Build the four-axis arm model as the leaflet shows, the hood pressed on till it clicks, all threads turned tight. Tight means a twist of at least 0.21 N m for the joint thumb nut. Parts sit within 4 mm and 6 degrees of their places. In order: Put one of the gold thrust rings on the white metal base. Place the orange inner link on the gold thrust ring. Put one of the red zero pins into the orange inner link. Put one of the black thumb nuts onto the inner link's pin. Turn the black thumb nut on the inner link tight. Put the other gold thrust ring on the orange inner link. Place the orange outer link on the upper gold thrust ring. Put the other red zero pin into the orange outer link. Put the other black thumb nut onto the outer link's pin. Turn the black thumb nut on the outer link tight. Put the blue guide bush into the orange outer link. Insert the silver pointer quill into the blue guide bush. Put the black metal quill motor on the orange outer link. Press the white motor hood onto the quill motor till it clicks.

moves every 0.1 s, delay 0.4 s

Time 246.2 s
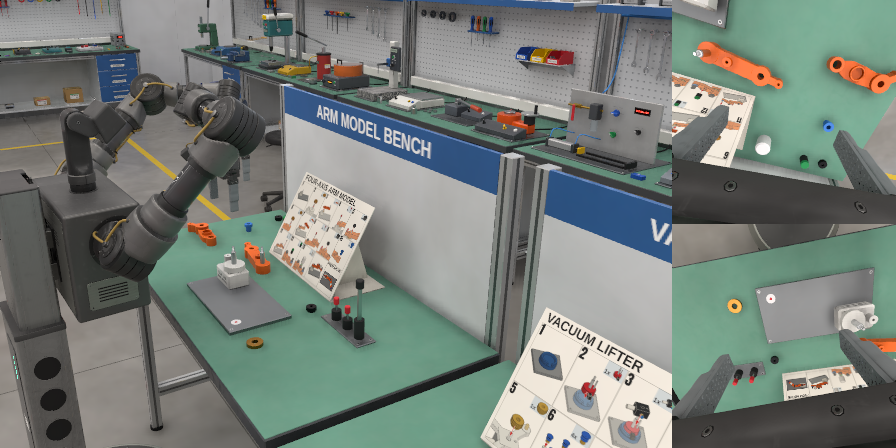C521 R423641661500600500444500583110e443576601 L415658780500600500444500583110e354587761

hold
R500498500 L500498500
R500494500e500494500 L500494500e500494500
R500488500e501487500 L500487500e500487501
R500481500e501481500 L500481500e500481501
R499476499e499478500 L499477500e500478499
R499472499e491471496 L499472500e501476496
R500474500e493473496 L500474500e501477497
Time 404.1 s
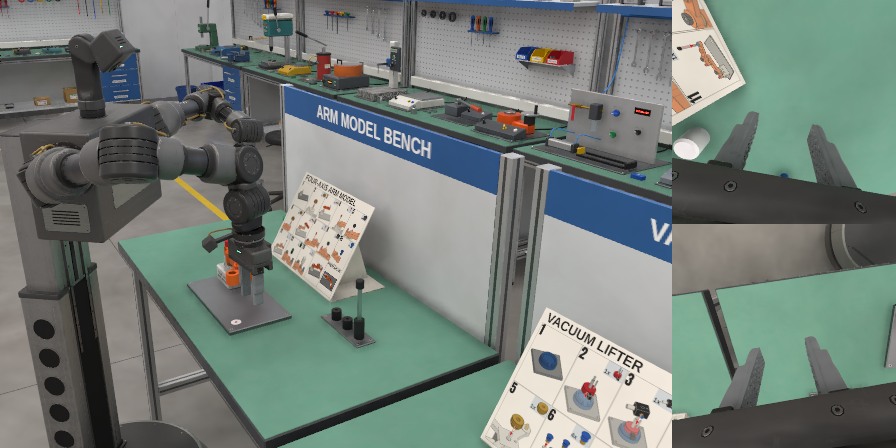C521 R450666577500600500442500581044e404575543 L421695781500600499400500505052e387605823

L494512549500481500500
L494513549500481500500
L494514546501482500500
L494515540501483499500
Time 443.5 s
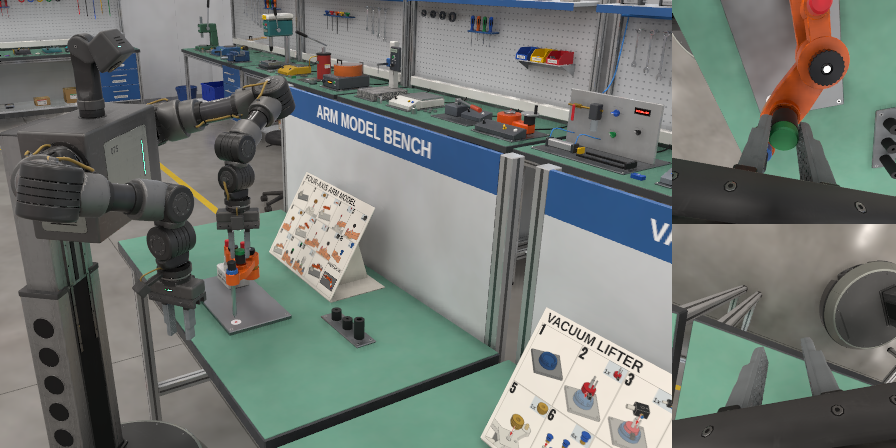C521 R414679561500600500408500540036e376585521 L431681666500599490600500508027e452583723

hold
L500501501501500500515
hold
hold
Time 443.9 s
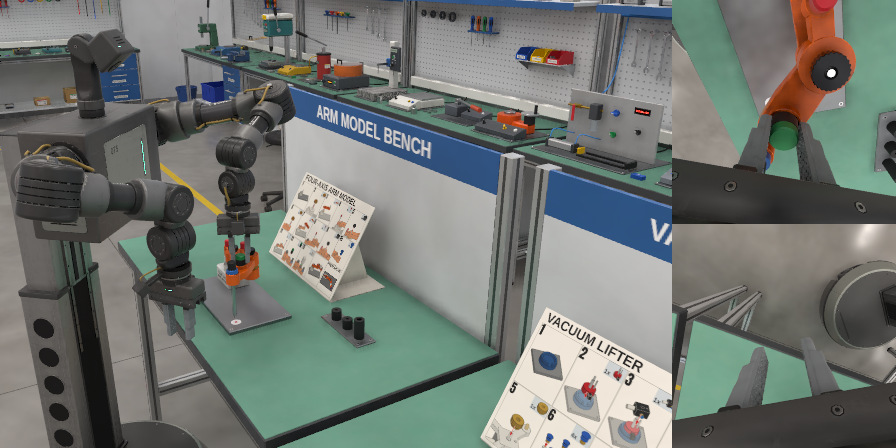C521 R414679561500600500408500540036e376585521 L431684666501599490600500508027e453586722

L500500500
L500495500e498492499
L500486500
L500476505
L500468515
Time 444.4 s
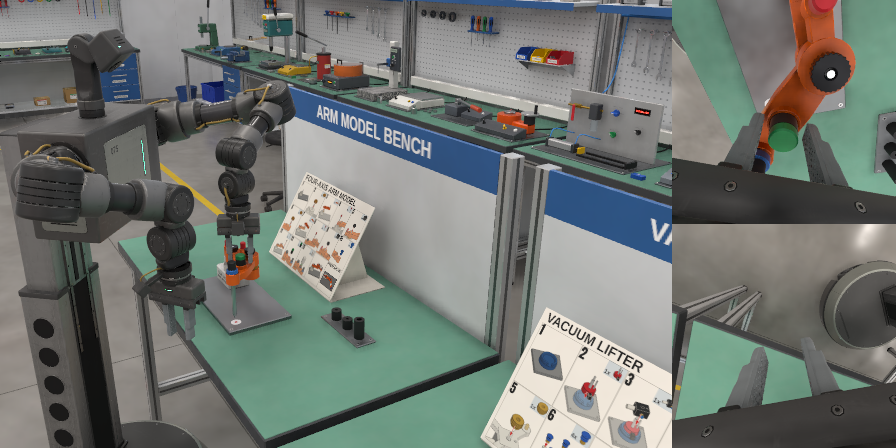C521 R414679561500600500408500540036e376585521 L431684666501600490600500508042e453587722

L501468530
L502476544
L503483554e491486559
L503487557e488490563
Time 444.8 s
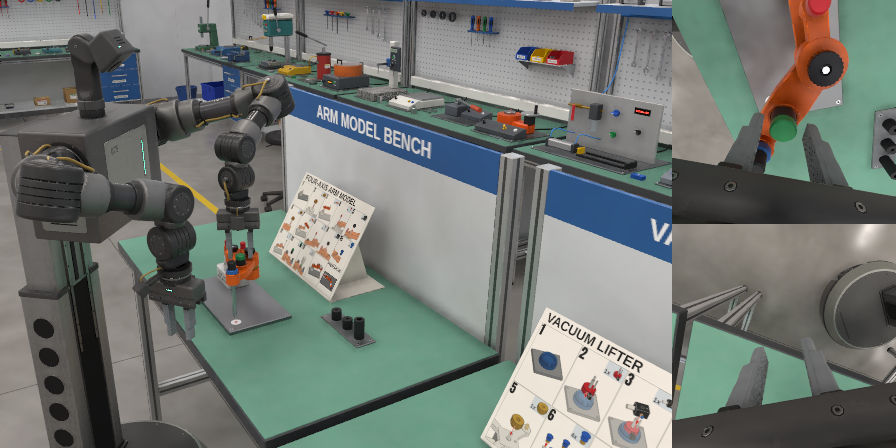C521 R414679561500600500408500540036e376585521 L431679667501600490600500508042e452581723

L503492557e485496564
L503497557e482503564
L503502558e479510565
L503508557e476514563
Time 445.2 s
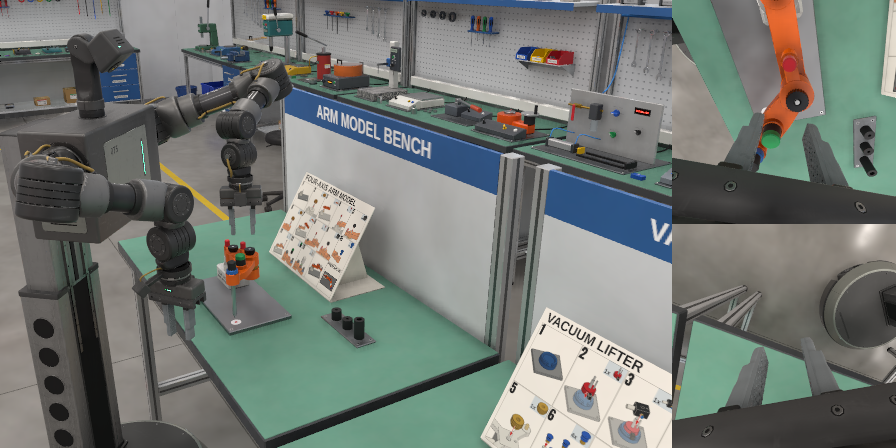C521 R414679561500600500408500540036e376585521 L432668683501600490600500508042e449573742

L503513557e472518560
L503515556
L503515556
L503516555
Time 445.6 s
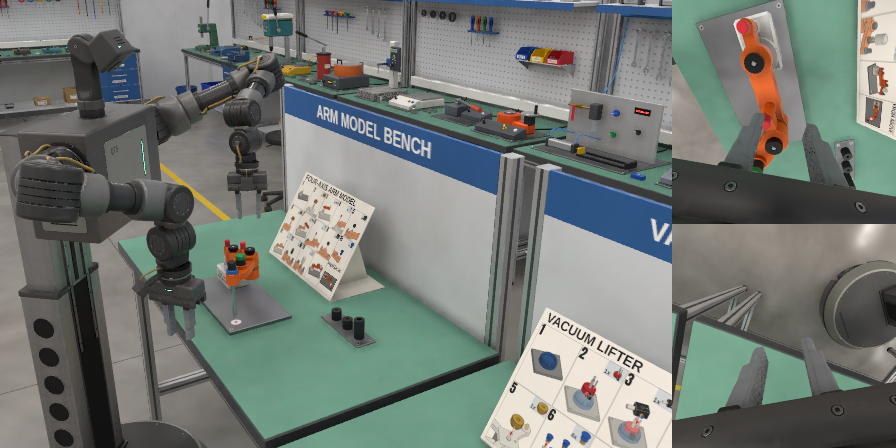C521 R414679561500600500408500540036e376585521 L433666707501599490600500508042e441574770

L503516555500498500524
L503516555500494499500
L503516556501490499500
L504516556501488500500
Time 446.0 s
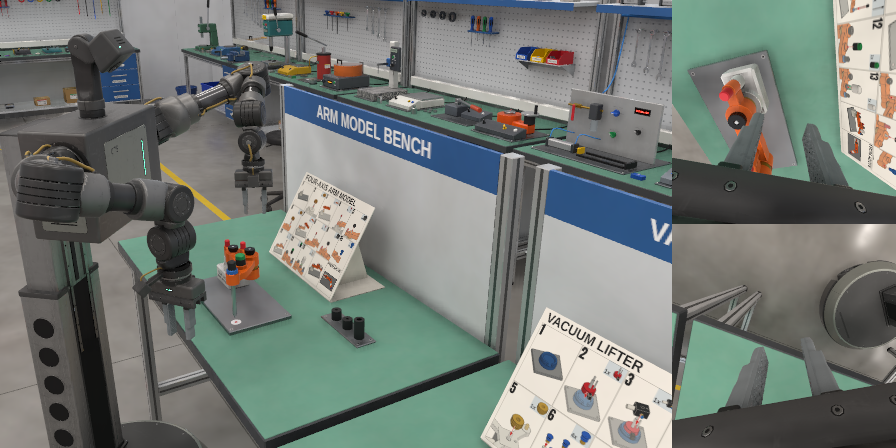C521 R414679561500600500408500540036e376585521 L434672731500599490600500508042e428583795

L504516556501489500500
L504516556
L505517556
L506517555
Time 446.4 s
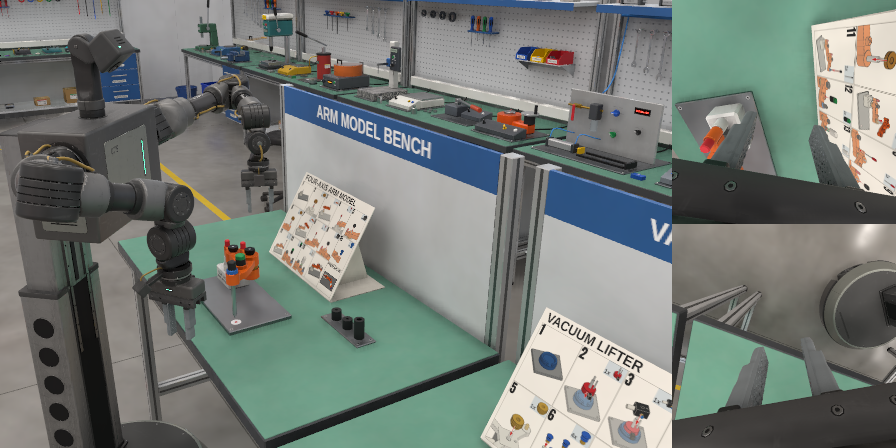C521 R414678561500600500408500540036e376585521 L435679754502599489599500515063e408595813

L512518553
L521520549
L532522541
L541523532
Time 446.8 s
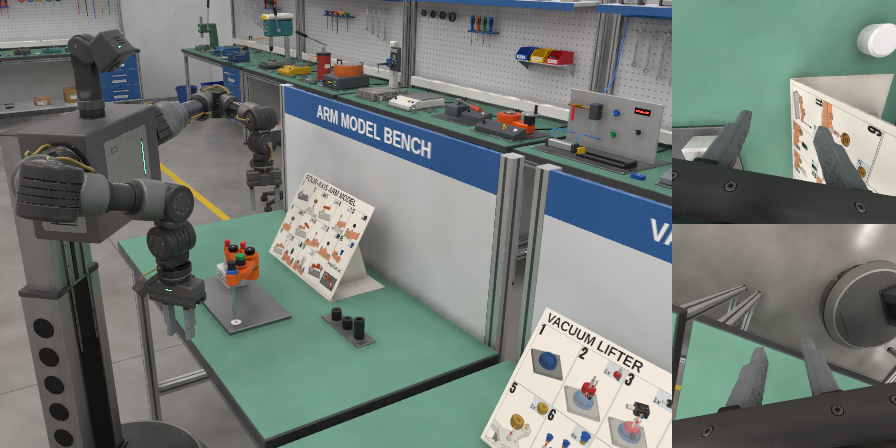C521 R414678561500600500408500540036e376585521 L437686777502599490597501524066e390605822

L544524525
L540524518
L529522511
L515519505
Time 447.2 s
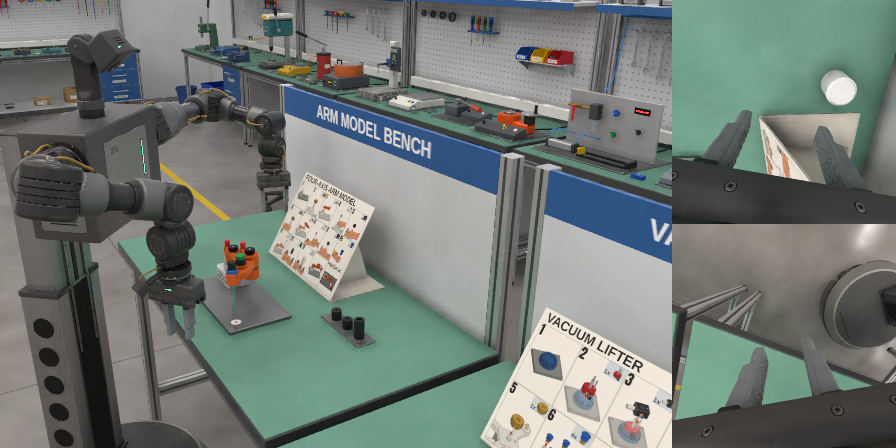C521 R414678561500600500408500540036e376585521 L444694798502599490597501524066e388607822

L506513501
hold
hold
L501500498
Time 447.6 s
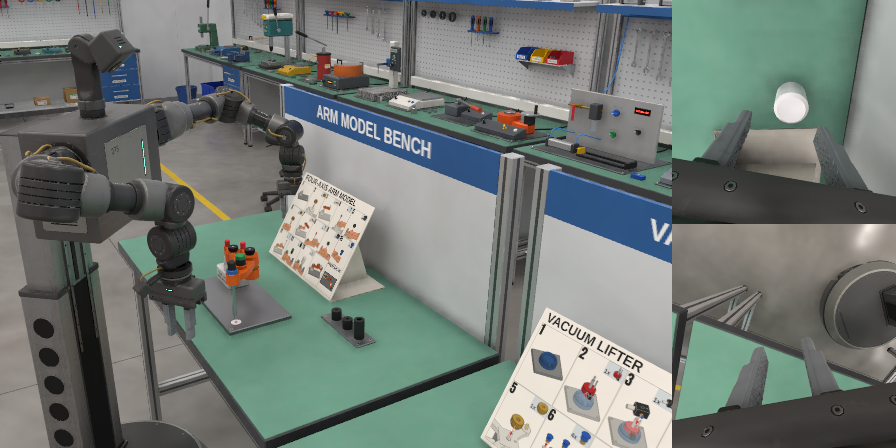C521 R414679561500600500408500540036e376585521 L459704806501599490597501524066e403606816

L501500499
hold
hold
L500507499
